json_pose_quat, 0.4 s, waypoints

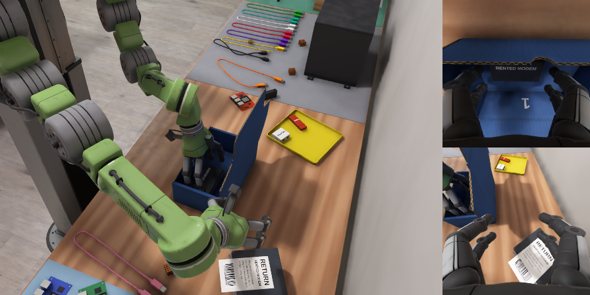R 676 -206 181, 8 76 -65, 100 -7 4, 78, tips 19 -47 146, 18 47 147, -18 47 147, -18 -47 147. L 495 -28 50, 26 0 -96, -3 100 -1, 111, tips 18 64 147, 18 -63 147, -18 -63 147, -18 62 147. Base. Camera 827 -660 891, -29 63 -72, 90 44 3
{"right": {"position": [0.676, -0.206, 0.181], "rotation": [0.272, -0.657, -0.627, -0.319], "gripper": 0.078, "thumb": [0.019, -0.047, 0.146], "index": [0.018, 0.047, 0.147], "middle": [-0.018, 0.047, 0.147], "ring": [-0.018, -0.047, 0.147]}, "left": {"position": [0.495, -0.028, 0.050], "rotation": [0.133, -0.016, 0.991, -0.001], "gripper": 0.111, "thumb": [0.018, 0.064, 0.147], "index": [0.018, -0.063, 0.147], "middle": [-0.018, -0.063, 0.147], "ring": [-0.018, 0.062, 0.147]}, "base": [0.000, 0.000, 0.000]}

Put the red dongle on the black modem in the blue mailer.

{"left": {"position": [0.495, -0.028, 0.058], "rotation": [0.132, -0.016, 0.991, 0.000], "middle": [-0.018, -0.062, 0.147]}}
